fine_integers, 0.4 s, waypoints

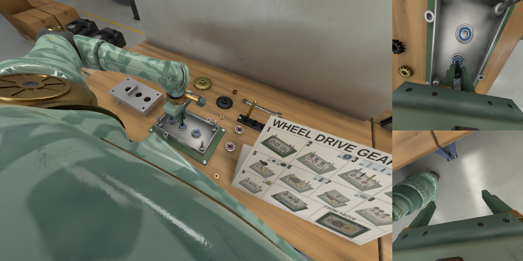R 120 -527 129, 0 -1 -100, 1 -100 1, 110. L 309 295 87, 0 0 -100, -99 -15 0, 14. Base. Head 40 60. Camera 106 43 540, 38 32 -87, 64 -77 0
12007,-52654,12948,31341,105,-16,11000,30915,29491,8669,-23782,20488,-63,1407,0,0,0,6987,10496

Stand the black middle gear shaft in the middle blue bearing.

12052,-52653,12913,31340,105,-16,11000,30906,29485,8603,-23724,20421,-103,2905,-32,18,4,6979,10494
